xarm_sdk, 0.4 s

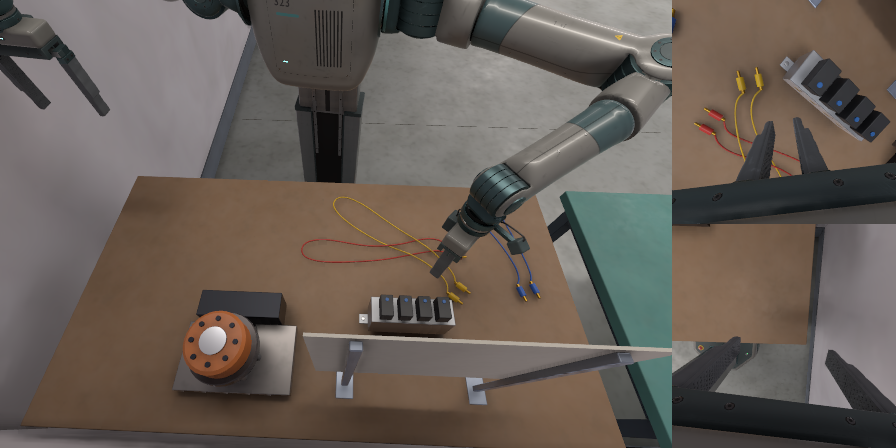R 372 -473 369, 0 0 -100, 0 -100 0, 128. L 510 366 135, 12 -9 -99, 81 -57 15, 28. Base. Camera 846 167 817, -52 -8 -85, -16 99 1
right.set_servo_cartesian([371.7, -472.9, 369.4, -179.8, 0.1, -0.1])
right.set_gripper_position(850)
left.set_servo_cartesian([510.3, 366.0, 134.7, 171.2, 0.4, 54.9])
left.set_gripper_position(188)
base.move(0.0, 0.0, 0.0)

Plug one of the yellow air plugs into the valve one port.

right.set_servo_cartesian([371.8, -473.0, 369.4, -179.9, 0.0, -0.1])
left.set_servo_cartesian([525.5, 429.1, 81.1, 171.1, -0.1, 55.3])
base.move(0.0, 0.1, 0.0)
